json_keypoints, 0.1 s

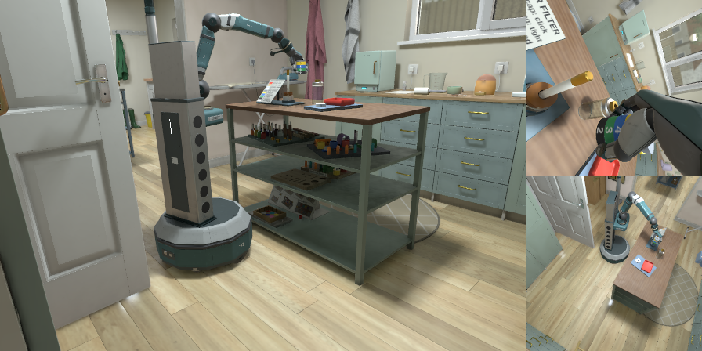R 497 -380 1010, -8 -40 -91, 98 -21 0, 47, tips 15 14 124, 21 75 125, 4 76 125. Base. Camera -1295 -1372 1050, 77 55 -30, 57 -82 -4
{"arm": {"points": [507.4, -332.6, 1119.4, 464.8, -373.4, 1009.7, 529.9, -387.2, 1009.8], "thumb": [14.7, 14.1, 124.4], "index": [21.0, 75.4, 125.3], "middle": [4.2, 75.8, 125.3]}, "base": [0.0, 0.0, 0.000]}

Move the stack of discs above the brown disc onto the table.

{"arm": {"points": [505.3, -342.2, 1072.9, 469.6, -384.0, 963.1, 519.9, -395.2, 963.1], "thumb": [15.4, 31.1, 122.2], "index": [21.1, 64.0, 123.2], "middle": [3.9, 69.5, 123.4]}}
